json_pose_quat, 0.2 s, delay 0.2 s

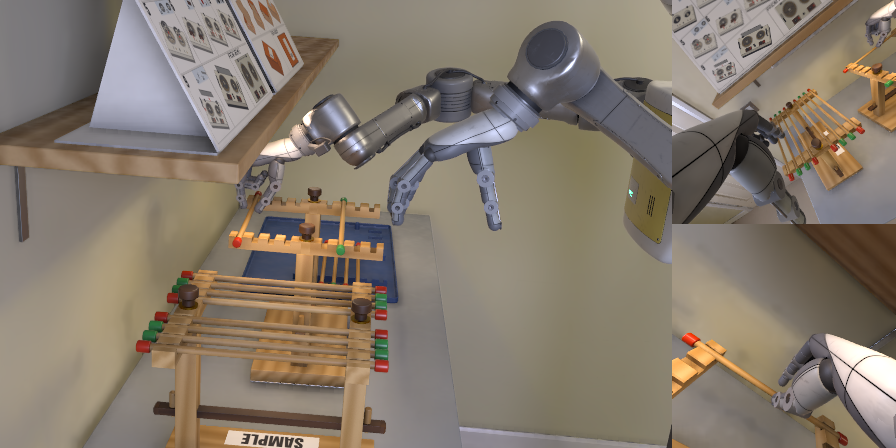R 850 -61 303, 21 0 -98, 98 3 21, 5, tips 16 36 135, 17 66 136, 7 48 76, -11 43 71. L 519 431 461, 0 0 -100, -100 0 0, 104, tips 9 10 133, 25 -112 135, 6 -113 135, -11 -113 131. Base. Camera 615 1404 755, 4 -95 -31, -100 -7 6
{"right": {"position": [0.850, -0.061, 0.303], "rotation": [0.077, 0.693, 0.714, 0.072], "gripper": 0.005, "thumb": [0.016, 0.036, 0.135], "index": [0.017, 0.066, 0.136], "middle": [0.007, 0.048, 0.076], "ring": [-0.011, 0.043, 0.071]}, "left": {"position": [0.519, 0.431, 0.461], "rotation": [0.002, 0.707, -0.707, 0.000], "gripper": 0.104, "thumb": [0.009, 0.010, 0.133], "index": [0.025, -0.112, 0.135], "middle": [0.006, -0.113, 0.135], "ring": [-0.011, -0.113, 0.131]}, "base": [0.000, 0.000, 0.000]}

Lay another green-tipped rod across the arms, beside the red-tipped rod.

{"right": {"position": [0.825, -0.130, 0.315], "rotation": [0.049, 0.698, 0.713, 0.039], "thumb": [0.017, 0.036, 0.135], "index": [0.016, 0.066, 0.136], "middle": [0.007, 0.048, 0.079]}, "left": {"rotation": [0.001, 0.707, -0.707, 0.000]}}
